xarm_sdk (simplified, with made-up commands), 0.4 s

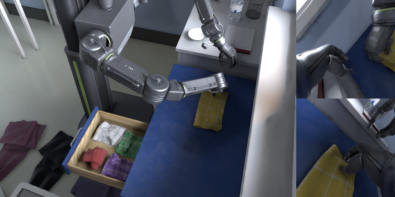R 588 -3 122, 1 0 -100, 11 99 0, 20, tips 13 23 104, 17 55 105, 3 54 105, -10 54 102, -23 56 92. L 609 99 220, 10 -3 -99, -96 25 -10, 29, tips 13 -18 104, 18 -60 106, 4 -60 106, -10 -61 102, -23 -62 91. Base. Camera 606 -992 1217, -23 60 -77, 95 32 -3
right.set_servo_cartesian([587.5, -3.4, 121.8, 179.8, 0.4, 173.9])
right.set_gripper_position(206)
right.move_thumb(12.8, 22.7, 104.3)
right.move_index(17.3, 55.4, 105.0)
right.move_middle(2.9, 54.4, 104.9)
right.move_ring(-10.5, 54.3, 102.0)
right.move_little(-23.3, 56.0, 92.0)
left.set_servo_cartesian([608.6, 99.1, 220.2, -174.1, -0.3, -104.7])
left.set_gripper_position(307)
left.move_thumb(12.6, -18.4, 104.3)
left.move_index(17.6, -60.0, 105.8)
left.move_middle(3.6, -60.3, 105.5)
left.move_ring(-10.4, -60.8, 102.4)
left.move_little(-23.1, -62.3, 91.3)
base.move(0.0, 0.0, 0.0)

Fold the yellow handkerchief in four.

right.set_servo_cartesian([586.7, -9.6, 118.5, 180.0, 0.4, 173.9])
right.set_gripper_position(83)
right.move_thumb(12.6, 28.9, 104.4)
right.move_index(17.3, 49.0, 105.0)
right.move_middle(2.9, 47.6, 104.9)
right.move_ring(-10.5, 46.1, 102.1)
right.move_little(-23.4, 45.9, 92.1)
left.set_servo_cartesian([608.9, 99.1, 220.1, -174.2, -0.3, -104.7])
left.set_gripper_position(304)
left.move_thumb(12.6, -18.7, 104.3)
left.move_index(17.6, -59.9, 105.8)
left.move_middle(3.8, -61.1, 104.8)
left.move_ring(-10.5, -60.7, 101.6)
left.move_little(-23.0, -62.4, 91.3)
base.move(-0.2, -0.1, 0.0)
